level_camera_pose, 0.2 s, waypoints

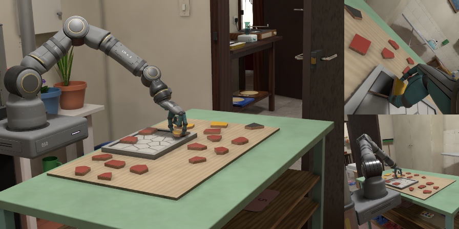R -2 505 1856, 1 100 -2, 73 -2 -69, 25, tips 13 14 104, 13 66 105, 5 38 52. Base. Camera 552, -1 23 97, 100 4 0
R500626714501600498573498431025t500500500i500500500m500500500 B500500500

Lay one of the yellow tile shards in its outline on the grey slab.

R500628714501600498573498431010t500512498i501487498
